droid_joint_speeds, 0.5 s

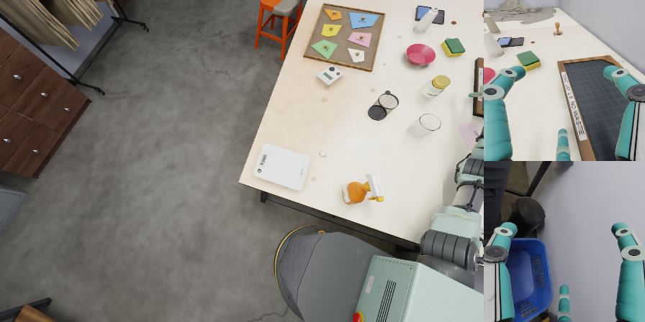R joints 24 129 -58 134 9 38 119, 307 -341 875, 53 67 -51, 85 -45 29, 142, tips 0 -82 147, 71 41 147, -71 41 147. L joints 48 63 78 41 -12 -42 115, 165 1052 860, 8 94 -34, 88 9 47, 139, tips 0 70 146, 60 -35 147, -78 -49 143. Torso joints 158. Base. Camera -432 10 1625, -23 27 -94, 88 48 -8

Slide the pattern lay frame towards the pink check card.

[0.00, 0.00, 0.00, 0.00, 0.00, 0.00, 0.00, 0.00, 0.000, 0.000, 0.000, 0.000, 0.000, 0.000, 0.000, 0.000, 0.000, 0.00, 0.00, 0.00, 0.00, 0.00, 0.00, 0.00, 0.00, 0.000, 0.000, 0.000, 0.000, 0.000, 0.000, -0.014, -0.004, -0.010, 0.000, 0.001, 0.000, -0.002]
